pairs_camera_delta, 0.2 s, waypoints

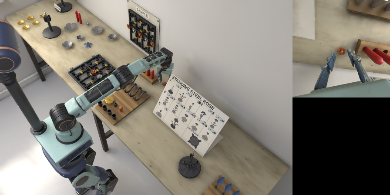R 127 -113 1863, 5 50 87, -94 -28 21, 48. Base. Camera 1468, 0 -60 -80

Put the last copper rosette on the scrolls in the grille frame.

position x=-1 y=+3 z=+6 | base forward=+0 left=+0 turn_left=+0.0
